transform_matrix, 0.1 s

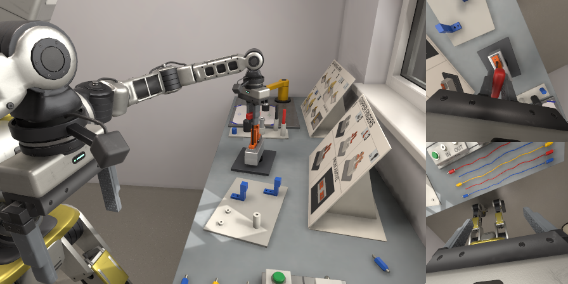R 320 -160 328, 0 0 -100, 0 -100 0, 110. L 392 586 190, 0 0 -100, -77 64 0, 17. Base. Camera 564 -375 577, -29 85 -43, 95 30 -4
right matrix: 1.000 -0.001 0.000 0.320 -0.001 -1.000 0.000 -0.160 0.000 0.000 -1.000 0.328; gripper: 0.110
left matrix: -0.637 -0.771 0.003 0.392 -0.771 0.637 0.002 0.586 -0.003 -0.001 -1.000 0.190; gripper: 0.017
base: 0.000 0.000 0.000

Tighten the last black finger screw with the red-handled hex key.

right matrix: 1.000 -0.001 0.000 0.320 -0.001 -1.000 0.000 -0.159 0.000 0.000 -1.000 0.328
left matrix: -0.598 -0.802 0.003 0.392 -0.802 0.598 0.002 0.585 -0.003 -0.001 -1.000 0.199; gripper: 0.000
